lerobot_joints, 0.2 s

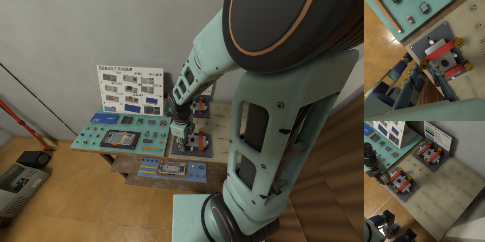R joints -22 12 3 132 -5 38 144, 332 124 78, -3 -6 -100, 91 -42 0, 34. Torso joints 369. Base. Head 0 49. Camera -2 135 638, 66 0 -75, 0 -100 0
{"j1.pos": -21.6, "j2.pos": 12.4, "j3.pos": 3.2, "j4.pos": 132.5, "j5.pos": -5.2, "j6.pos": 38.2, "j7.pos": 143.7, "grip.pos": 25, "t1.pos": 368.5, "forward.pos": 0.0, "left.pos": 0.0, "turn_left.pos": 0.0, "pan.pos": 0.0, "tilt.pos": 48.9}

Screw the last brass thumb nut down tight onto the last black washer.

{"j1.pos": -18.3, "j2.pos": 11.6, "j3.pos": 7.2, "j4.pos": 133.7, "j5.pos": -7.7, "j6.pos": 36.4, "j7.pos": 118.9, "grip.pos": 26, "t1.pos": 368.5, "forward.pos": 0.0, "left.pos": -0.1, "turn_left.pos": 0.0, "pan.pos": 0.0, "tilt.pos": 48.9}
